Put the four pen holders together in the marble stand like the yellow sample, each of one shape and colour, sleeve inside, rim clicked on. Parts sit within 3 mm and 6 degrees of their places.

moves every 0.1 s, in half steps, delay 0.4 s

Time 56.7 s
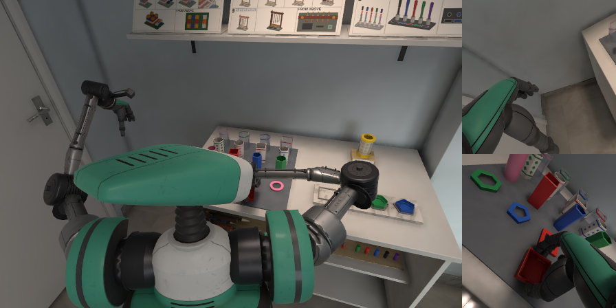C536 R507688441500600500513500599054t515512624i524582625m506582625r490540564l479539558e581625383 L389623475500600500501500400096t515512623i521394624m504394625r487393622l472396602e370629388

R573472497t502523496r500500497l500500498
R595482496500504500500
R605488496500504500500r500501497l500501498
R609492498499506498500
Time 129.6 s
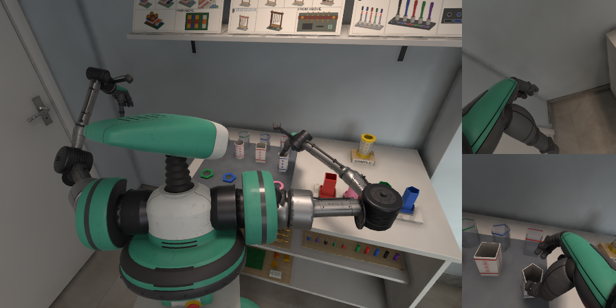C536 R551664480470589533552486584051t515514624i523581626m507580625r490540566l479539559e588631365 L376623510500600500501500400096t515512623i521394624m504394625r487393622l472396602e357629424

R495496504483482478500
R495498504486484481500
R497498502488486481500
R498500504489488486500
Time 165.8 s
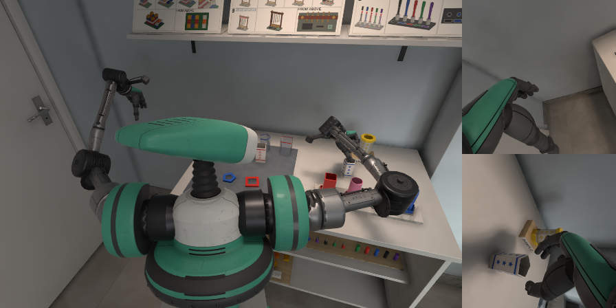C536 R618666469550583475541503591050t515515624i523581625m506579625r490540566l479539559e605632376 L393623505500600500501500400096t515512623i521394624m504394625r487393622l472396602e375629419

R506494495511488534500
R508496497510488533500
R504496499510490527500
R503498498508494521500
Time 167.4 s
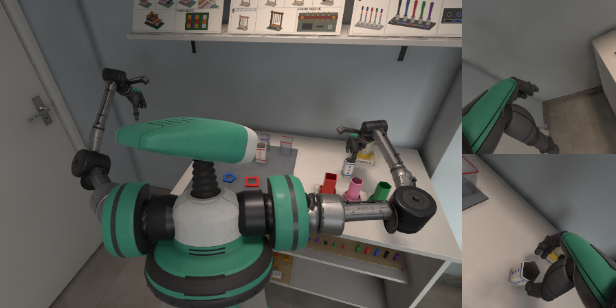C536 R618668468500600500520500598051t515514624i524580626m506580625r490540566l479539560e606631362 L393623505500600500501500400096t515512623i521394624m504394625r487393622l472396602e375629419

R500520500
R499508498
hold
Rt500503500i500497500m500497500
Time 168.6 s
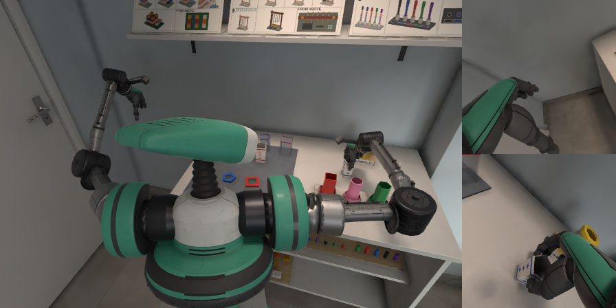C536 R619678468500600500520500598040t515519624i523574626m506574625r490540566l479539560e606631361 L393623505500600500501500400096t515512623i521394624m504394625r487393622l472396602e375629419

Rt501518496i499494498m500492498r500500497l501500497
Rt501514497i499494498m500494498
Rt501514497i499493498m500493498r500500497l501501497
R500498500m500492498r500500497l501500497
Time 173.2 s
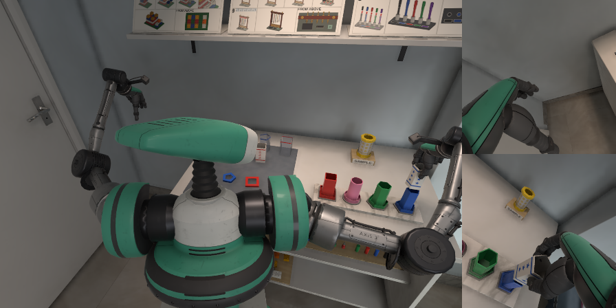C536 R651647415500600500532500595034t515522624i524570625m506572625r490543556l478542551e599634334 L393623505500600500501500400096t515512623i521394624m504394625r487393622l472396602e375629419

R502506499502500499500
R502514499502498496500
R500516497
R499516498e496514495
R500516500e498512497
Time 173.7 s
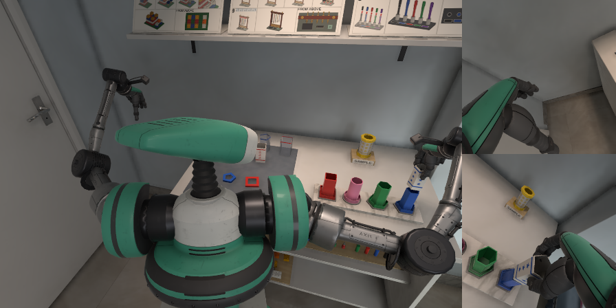C536 R652647415500600500532500595034t515522624i524570625m506572625r490543556l478542551e599634334 L393623505500600500501500400096t515512623i521394624m504394625r487393622l472396602e375629419

R500516500
R502514499
R500516497
R500510500
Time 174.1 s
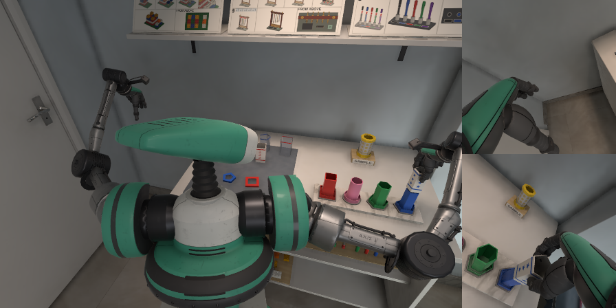C536 R652650414502600500531499595034t515522624i524570625m506572625r490543556l478542551e598636332 L393623505500600500501500400096t515512623i521394624m504394625r487393622l472396602e375629419

hold
hold
hold
R499516498
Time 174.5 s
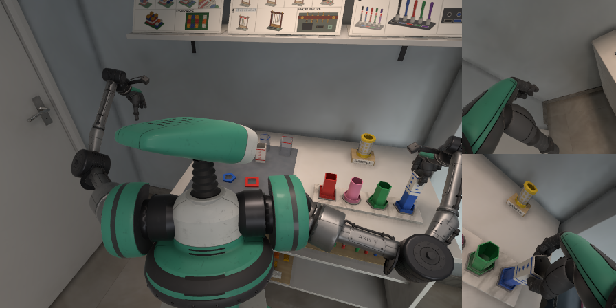C536 R652653414502600500531499595034t515522624i524570625m506572625r490543556l478542551e598637331 L393623505500600500501500400096t515512623i521394624m504394625r487393622l472396602e375629419

R499534498
R502552499
R502560499
R499560498
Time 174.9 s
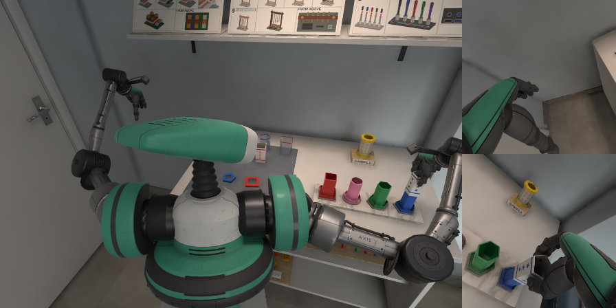C536 R652654415502600500531499595034t515522624i524570625m506572625r490543556l478542551e598637331 L393623505500600500501500400096t515512623i521394624m504394625r487393622l472396602e375629419

R499550498
R502536499e496512495
R500522500t501515497i499493499m500492498e497514500
R500510500t500505499i500497499m500497499e498504497
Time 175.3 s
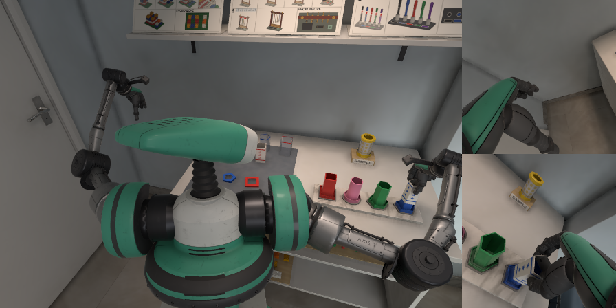C536 R652666414502600500531499595034t515522624i524570625m506572625r490543556l478542551e596639329 L393623505500600500501500400096t515512623i521394624m504394625r487393622l472396602e375629419

Rt500499500i500501500m500501500e500500500
Rt500499500i500501500m500501500
Rt500499500i500502500m500502500
Rt500498500i500502500m500502500
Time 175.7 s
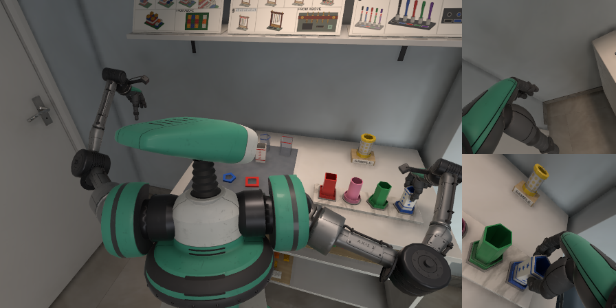C536 R652673414502600500531499595034t515522624i524570625m506572625r490543556l478542551e595641327 L393623505500600500501500400096t515512623i521394624m504394625r487393622l472396602e375629419

Rt500495500i500507500m500506500r500499501l500499501
Rt500495500i499507500r500497503
Rt500497500i500505500m500503500r500498506l501498505
Ri500502500l501499504
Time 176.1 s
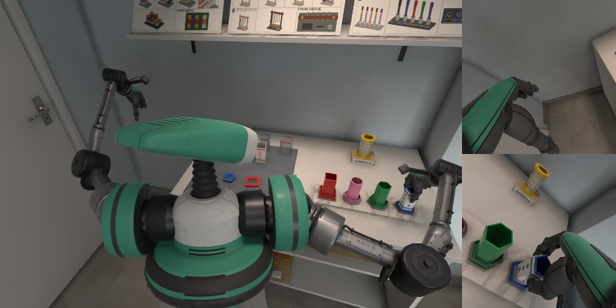C536 R652673414502600500531499595039t515519624i524572625m506574625r490543556l478542551e595641327 L393623505500600500501500400096t515512623i521394624m504394625r487393622l472396602e375629419

R500496500
R500478500r500500502l501499503
R497460500r500500502
R483452508r500500502l500499503
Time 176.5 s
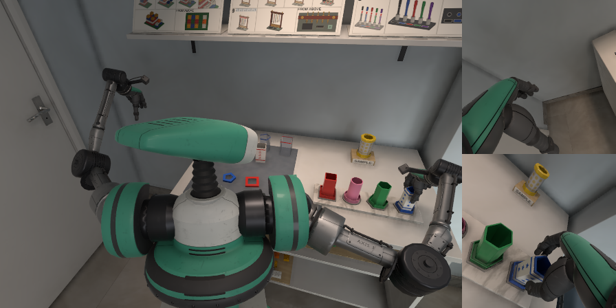C536 R652673414502600500531499595049t515515624i524579625m506579625r490540560l478540554e595641327 L393623505500600500501500400096t515512623i521394624m504394625r487393622l472396602e375629419

R466456518r500500502
R438468534r500500502
R413482548t500497500i500503500m500503500l500501501e501498502
R399492556t500496500i500504500m500504500r500500501e502498503
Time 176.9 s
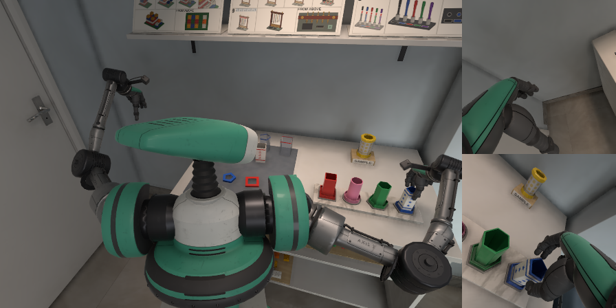C536 R652667415502600500531499595049t515515624i524579625m506579625r490540563l479539557e595640328 L393623505500600500501500400096t515512623i521394624m504394625r487393622l472396602e375629419

R398498557e507494512
R398500557501498502500e510492520
R396500558e512492523
R395498557e516490531
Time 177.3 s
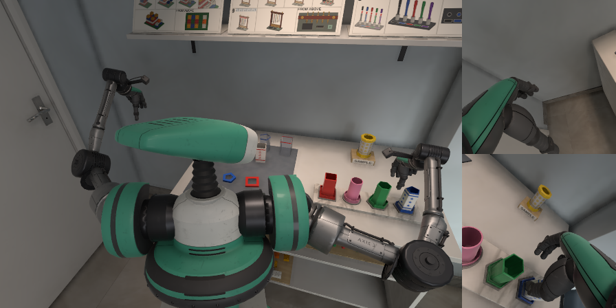C536 R638661423502600500531499595052t515514624i524580625m506580625r490540566l478539559e596638328 L393623505500600500501500400096t515512623i521394624m504394625r487393622l472396602e375629419

R395498557500498503500e520486543
R396500555e522488556
R398502557
R398500557
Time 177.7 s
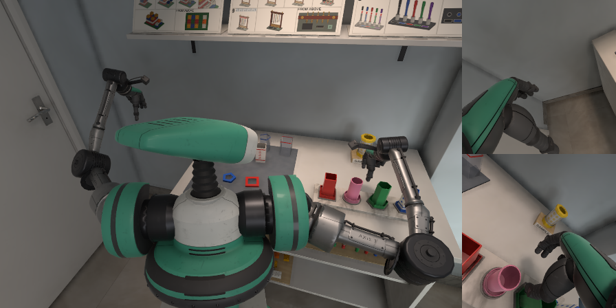C536 R616661436502600501531499595057t515511624i524583625m506583625r490540566l478539559e598637331 L393623505500600500501500400096t515512623i521394624m504394625r487393622l472396602e375629419

R396500555
R396498555500498500500
R398500557
R398500557
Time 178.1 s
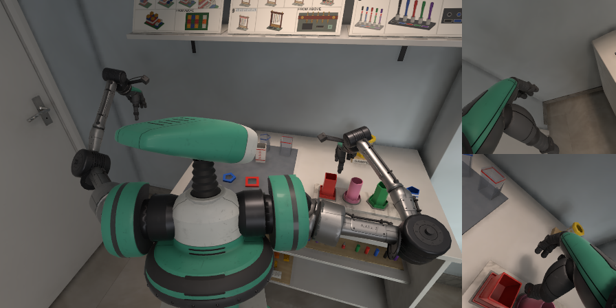C536 R595661448501600500530499595057t515511624i524583625m506583625r490540566l478539559e602634342 L393623505500600500501500400096t515512623i521394624m504394625r487393622l472396602e375629419

R396500555500498503500
R396500555
R396500555
R398498557e464488612
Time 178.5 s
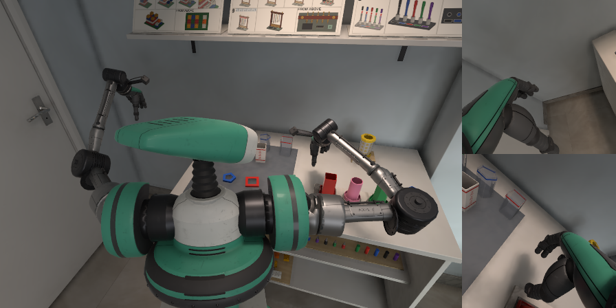C536 R574661460502600500529499596057t515511624i524583625m506583625r490540566l478539559e606631361 L393623505500600500501500400096t515512623i521394624m504394625r487393622l472396602e375629419

R398498557e457482605
R398498557e445486604
R396500555500498500500
R396500555
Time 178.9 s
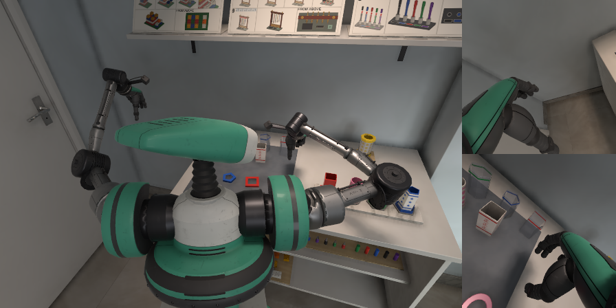C536 R552661473501600500529500596057t515511624i524583625m506583625r490540566l478539559e603630385 L393623505500600500501500400096t515512623i521394624m504394625r487393622l472396602e375629419

R396498555501498502500
R396500555e419492576
R396500555e412488569
R396500555e406490561
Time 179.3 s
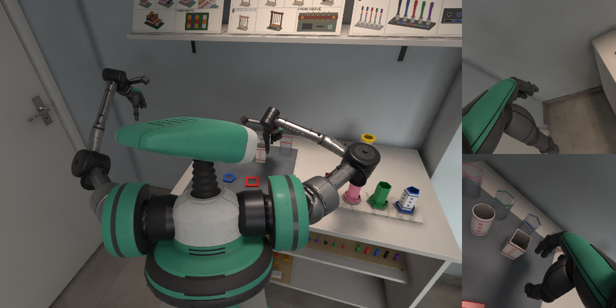C536 R531661485501600499528500596057t515511624i524583625m506583625r490540566l478539559e592627407 L393623505500600500501500400096t515512623i521394624m504394625r487393622l472396602e375629419

R396498555e400492553
R398500554501498502500e396496545
R399500556e389494539
R402502556
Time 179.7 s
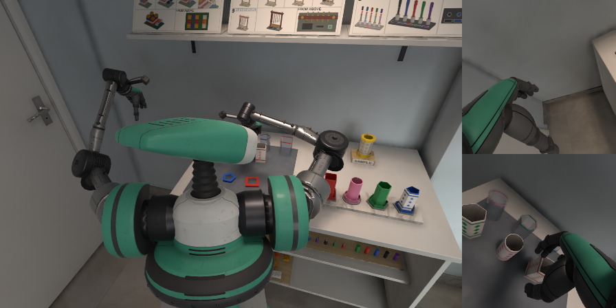C536 R509661498500600499528501596057t515511624i524583625m506583625r490540566l478539559e574625424 L393623505500600500501500400096t515512623i521394624m504394625r487393622l472396602e375629419

R408504551503498500500
R430512537
R458516524
R484512512
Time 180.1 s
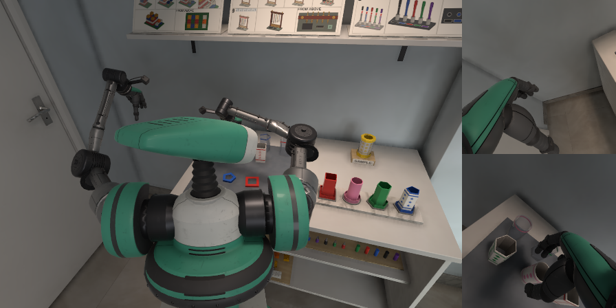C536 R488661510500600499527501596057t515511624i524583625m506583625r490540566l478539559e552624434 L393623505500600500501500400096t515512623i521394624m504394625r487393622l472396602e375629419

R496504505
hold
hold
R504512505
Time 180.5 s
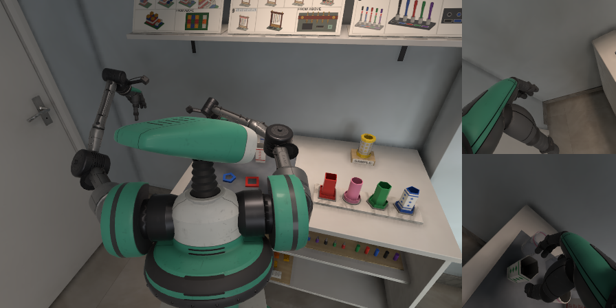C536 R475664517500600499526501596057t515511624i524583625m506583625r490540566l478539559e534625437 L393623505500600500501500400096t515512623i521394624m504394625r487393622l472396602e375629419

R504526509
R503538508
R501540504
R501538502
R502532499
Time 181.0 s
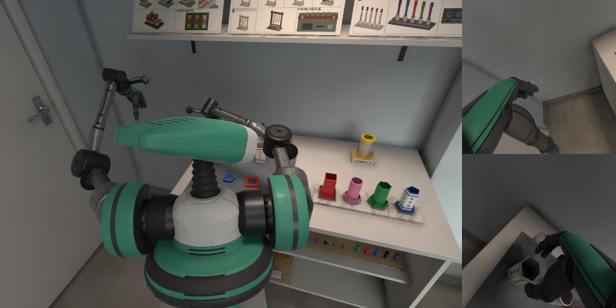C536 R475665518500600500526500597057t515511624i524583625m506583625r490540566l478539559e533626437 L393623505500600500501500400096t515512623i521394624m504394625r487393622l472396602e375629419

R500520497
hold
hold
Rt500504500i500497500m500497500
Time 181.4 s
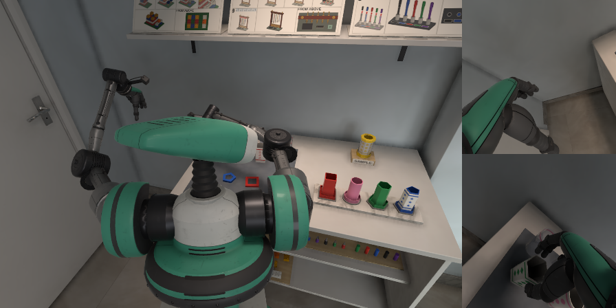C536 R476673519500600500526500597057t515511624i524583625m506583625r490540566l478539559e533630438 L393623505500600500501500400096t515512623i521394624m504394625r487393622l472396602e375629419

Rt500506500i500495500m500495500
Ri500495500m500495500
Rt500505500i500495500m500495500
Rt500504500i500495500m500495500
Ri500495500m500495500
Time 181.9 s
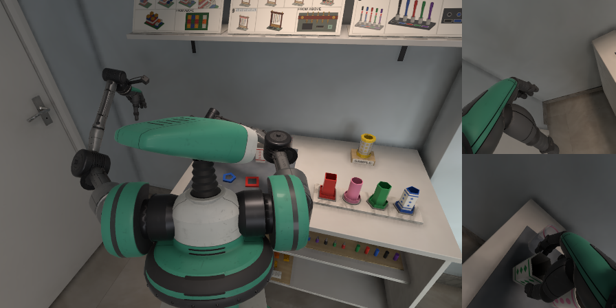C536 R476676519500600500526500597056t515511624i524582625m506582625r490540566l478539559e533631438 L393623505500600500501500400096t515512623i521394624m504394625r487393622l472396602e375629419

Rt500501500i500499500m500499500
Rt501509499i499497499m500497499r500500499l501500499
Rt501518497i499493499m500494498r500500497l501500497
Rt502522495i499490498m500491497
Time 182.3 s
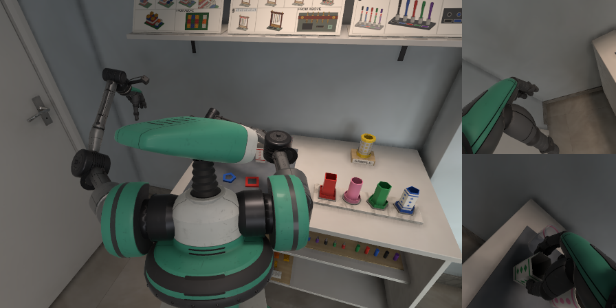C536 R476676519500600500526500597044t515517624i524576625m506576625r490540566l478539559e533631438 L393623505500600500501500400096t515512623i521394624m504394625r487393622l472396602e375629419

Rm500491497r500500497
Rt501521495i499488498m499488497r500500497l500500498
Rl500500498
Rr500500497l500501498
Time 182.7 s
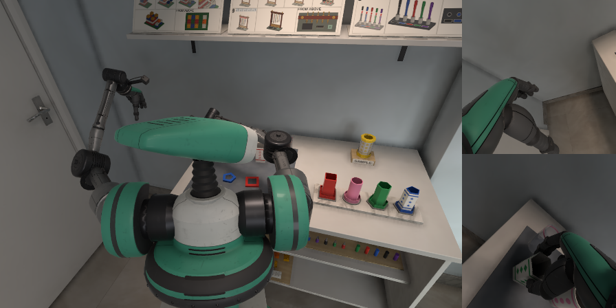C536 R476676519500600500526500597041t515519624i524575625m506575625r490540564l479539558e533631438 L393623505500600500501500400096t515512623i521394624m504394625r487393622l472396602e375629419

Rm500489497r500500497l501501498
R500496500
R502488499r500501497l500501498
R505476496
R509462496e510476500
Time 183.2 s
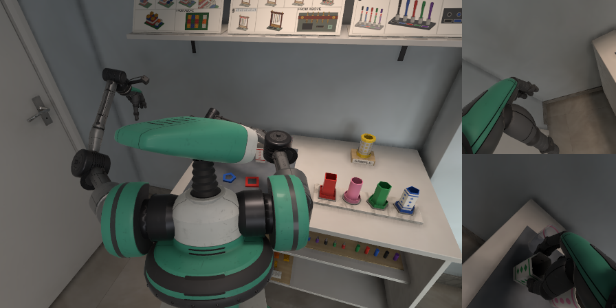C536 R476676519500600500526500597040t515519624i524574625m506574625r490540561l479540555e533631438 L393623505500600500501500400096t515512623i521394624m504394625r487393622l472396602e375629419

R511450494r499501499l500501498
R511442494
R510438493
R511440492r500502499
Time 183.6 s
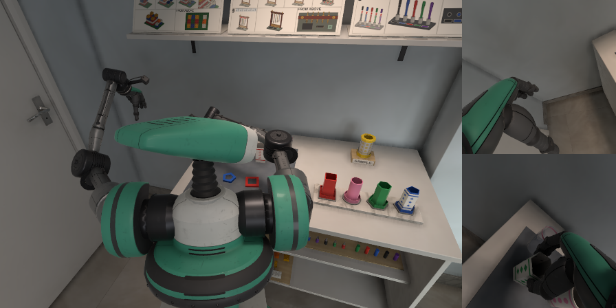C536 R476673519500600500526500597040t515519624i524574625m506574625r490541557l479541552e534630438 L393623505500600500501500400096t515512623i521394624m504394625r487393622l472396602e375629419

R516442491
R526454485
R539464478
R552476469e563488490
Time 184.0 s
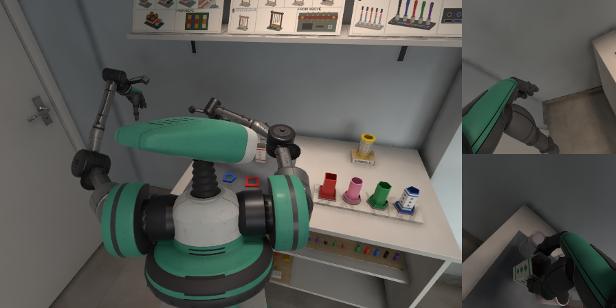C536 R478662517500600500526500597040t515519624i524574625m506574625r490541556l478542551e536624437 L393623505500600500501500400096t515512623i521394624m504394625r487393622l472396602e375629419

R559482466e572490486
R564490462e572494483
R564494462
R564494462
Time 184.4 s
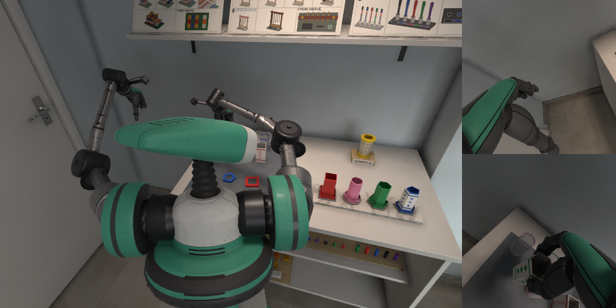C536 R483652514500600500526500597040t515519624i524574625m506574625r490543556l478542550e541621436 L393623505500600500501500400096t515512623i521394624m504394625r487393622l472396602e375629419

R564496462
R564496462
R564496462499502498500
R566496461
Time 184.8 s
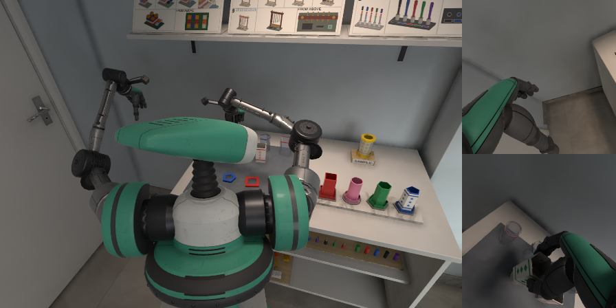C536 R496650506500600501526500597040t515519624i524574625m506574625r490543556l478542550e557619432 L393623505500600500501500400096t515512623i521394624m504394625r487393622l472396602e375629419

R564496462
R564496462e558502457
R564496462498502501500e555500454
R564494462
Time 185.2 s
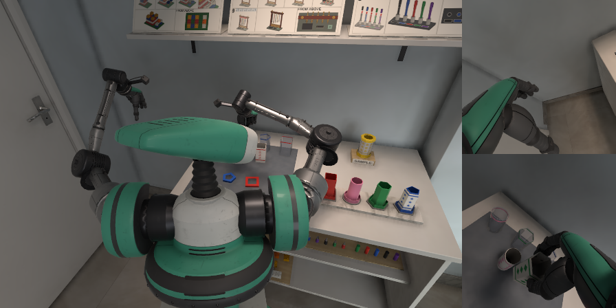C536 R509649498500600500527500596040t515519624i524574625m506574625r490543556l478542550e571621426 L393623505500600500501500400096t515512623i521394624m504394625r487393622l472396602e375629419

R564494462
R564496462
R564498462
R564496462
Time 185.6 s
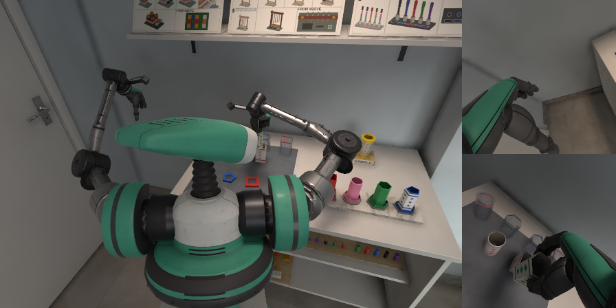C536 R522649490500600500527500596040t515519624i524574625m506574625r490543556l478542550e583622417 L393623505500600500501500400096t515512623i521394624m504394625r487393622l472396602e375629419

R564496462500502500500
R564496462
R564496462
R564496462499500498500
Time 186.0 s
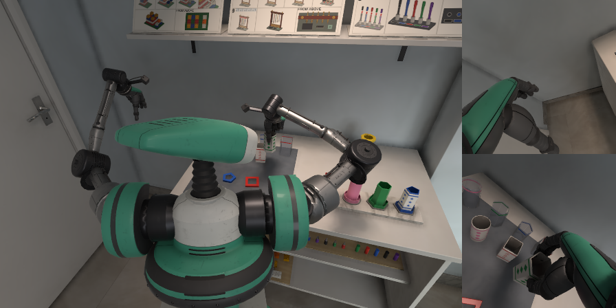C536 R536648481500600500528500596040t515519624i524574625m506574625r490543556l478542550e592624406 L393623505500600500501500400096t515512623i521394624m504394625r487393622l472396602e375629419

R564496462
R564496462
R564496462500502500500
R566494461
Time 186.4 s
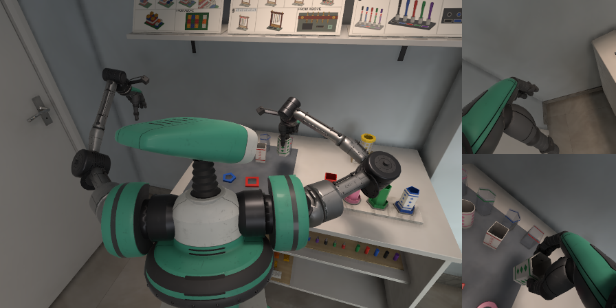C536 R549648473499600500529500596040t515519624i524574625m506574625r490543556l478542550e600626392 L393623505500600500501500400096t515512623i521394624m504394625r487393622l472396602e375629419

R564496462
R564496462
R564496462499502498500
R564496462e501512442
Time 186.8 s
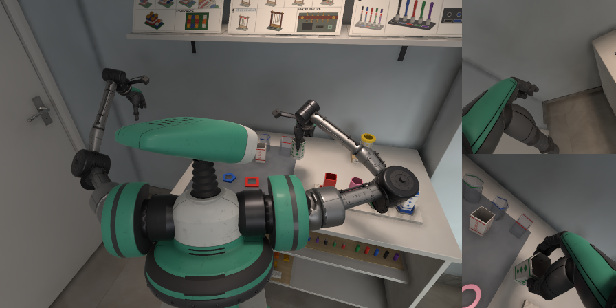C536 R562647465500600500529500596040t515519624i524574625m506574625r490543556l478542550e604628378 L393623505500600500501500400096t515512623i521394624m504394625r487393622l472396602e375629419

R564496462e498516444
R564494462e496520445
R566496461e493516448
R567496462
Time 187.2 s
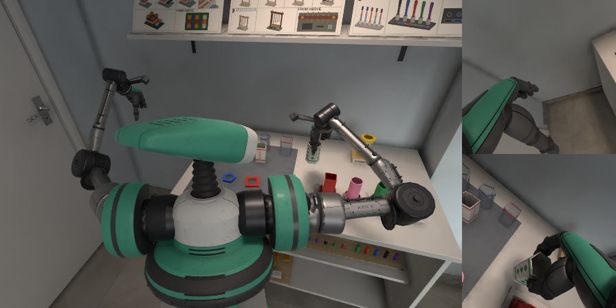C536 R576646457500600500530500595040t515519624i524574625m506574625r490543556l478542550e606630363 L393623505500600500501500400096t515512623i521394624m504394625r487393622l472396602e375629419

R564496462500502500500
R564496462
R564496462
R564496462
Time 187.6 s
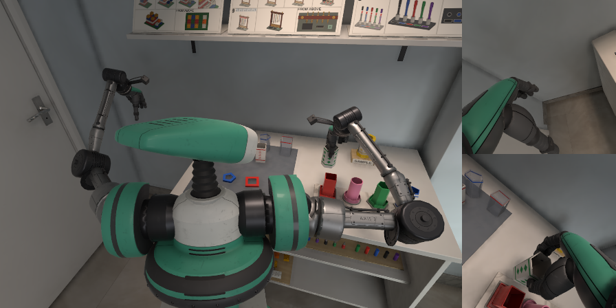C536 R589646448500600500530500595040t515519624i524574625m506574625r490543556l478542550e605633352 L393623505500600500501500400096t515512623i521394624m504394625r487393622l472396602e375629419

R564496462
R564494462499502498500e491514474
R564494462
R564498462
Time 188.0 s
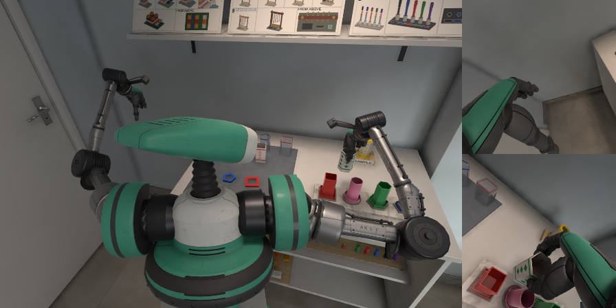C536 R602645440500600500531500595040t515519624i524574625m506574625r490543556l478542550e602636342 L393623505500600500501500400096t515512623i521394624m504394625r487393622l472396602e375629419

R562500463500502500500
R559500466
R552504469
R538510477
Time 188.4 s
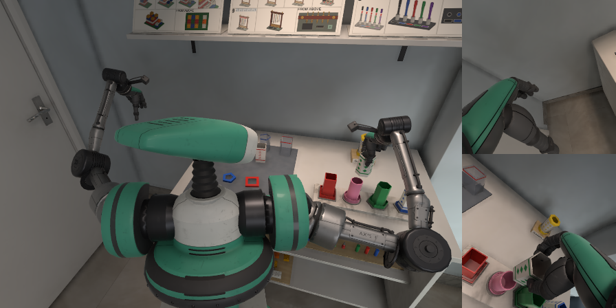C536 R616644432500600500531500595040t515519624i524574625m506574625r490543556l478542550e600638337 L393623505500600500501500400096t515512623i521394624m504394625r487393622l472396602e375629419

R522512486
R510508493
hold
R500500500
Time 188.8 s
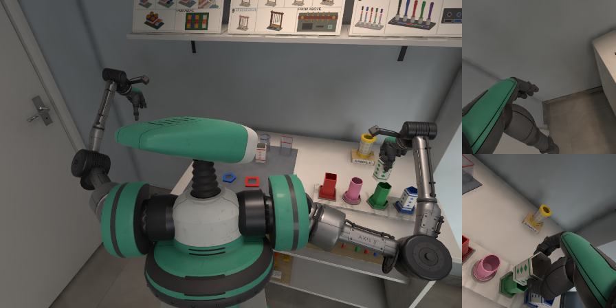C536 R628645424500600500532500595040t515519624i524574625m506574625r490543556l478542550e598638333 L393623505500600500501500400096t515512623i521394624m504394625r487393622l472396602e375629419

hold
R500500500
R499506498500498500500e498510497
R499514496e496510495
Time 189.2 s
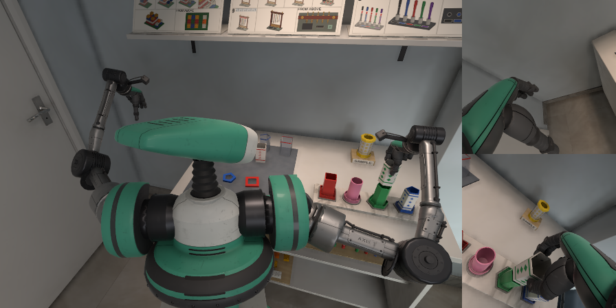C536 R631647422500600500532500595040t515519624i524574625m506574625r490543556l478542550e598639331 L393623505500600500501500400096t515512623i521394624m504394625r487393622l472396602e375629419

R499516496e496508495
R499514498
R500514500
R500516500
R500516500
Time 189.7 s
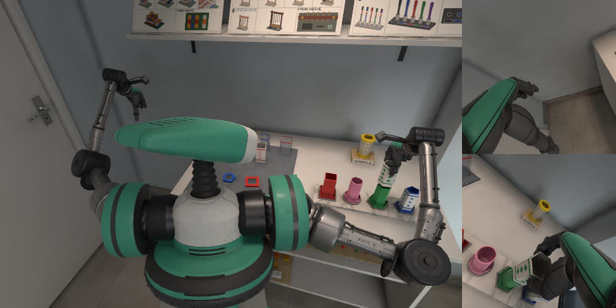C536 R631648422500600500531500595040t515519624i524574625m506574625r490543556l478542550e597640331 L393623505500600500501500400096t515512623i521394624m504394625r487393622l472396602e375629419

R499516498
R499510498
hold
R500500500
